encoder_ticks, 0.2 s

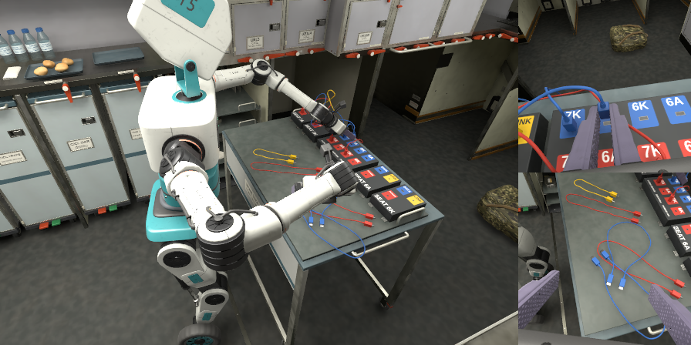R joints 128 72 -124 107 -46 67 120, 429 -228 1068, 6 63 -78, 99 -10 0, 128. L joints 91 28 -121 64 -133 41 86, 762 297 906, 74 21 -64, 27 -96 0, 15. Torso joints 383. Base. Camera 158 -890 1728, 11 76 -64, 99 -13 1
3502,2862,641,3262,1528,2810,3417,128,3084,2365,669,2774,533,2518,3026,15,383,0,0,2048

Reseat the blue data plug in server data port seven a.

3502,2862,641,3262,1528,2810,3418,128,3088,2363,662,2774,536,2516,3030,0,383,0,0,2048
